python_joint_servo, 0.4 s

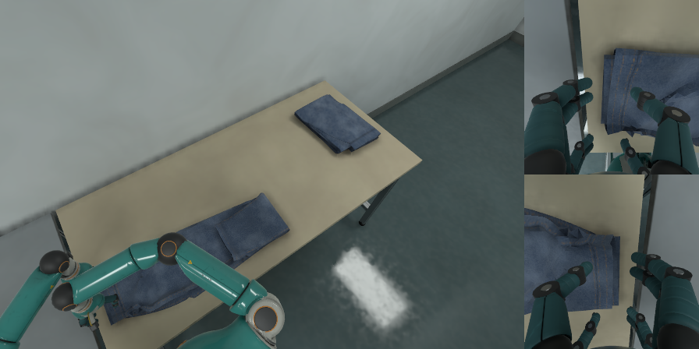R joints 135 12 -87 70 109 -83 -5, 436 179 83, -1 -1 -100, 1 100 -1, 54, tips 0 -36 145, 12 35 146, -12 34 146. L joints 109 63 -67 94 -85 93 -34, 555 175 81, 0 -4 -100, 0 -100 4, 54, tips 0 36 145, 12 -35 146, -12 -35 146. Torso joints 366. Base. Camera -5 -122 1195, 44 -35 -83, -59 -81 3
right.servo_j([2.365, 0.213, -1.514, 1.215, 1.898, -1.455, -0.093])
right.gripper.move(0.054)
right.move_thumb(0.000, -0.036, 0.145)
right.move_index(0.012, 0.035, 0.146)
right.move_middle(-0.012, 0.034, 0.146)
left.servo_j([1.896, 1.099, -1.166, 1.632, -1.484, 1.625, -0.602])
left.gripper.move(0.054)
left.move_thumb(0.000, 0.036, 0.145)
left.move_index(0.012, -0.035, 0.146)
left.move_middle(-0.012, -0.035, 0.146)
torso.move(0.366)
base.move(0.000, 0.000, 0.000)

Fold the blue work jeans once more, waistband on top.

right.servo_j([2.359, 0.213, -1.517, 1.219, 1.892, -1.449, -0.091])
right.gripper.move(0.053)
right.move_index(0.012, 0.036, 0.146)
right.move_middle(-0.012, 0.035, 0.146)
left.servo_j([1.891, 1.097, -1.169, 1.632, -1.489, 1.620, -0.601])
left.move_index(0.012, -0.035, 0.147)
